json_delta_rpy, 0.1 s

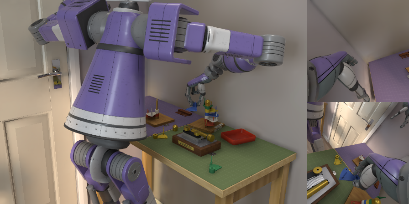R 365 -105 947, 0 0 -100, -9 100 0, 13, tips 15 31 124, 25 58 126, 7 60 125, -10 41 61. L 423 399 1178, 0 0 -100, -100 0 0, 96, tips 15 12 123, 21 -106 124, 4 -106 125, -13 -107 122. Base. Camera -917 -731 1420, 79 52 -32, 55 -83 1

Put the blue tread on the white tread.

{"right": {"position": {"x": 4.4, "y": 26.5, "z": -0.4}, "rotation": {"roll": 0.1, "pitch": 0.0, "yaw": 1.9}, "grip": 0.00}}
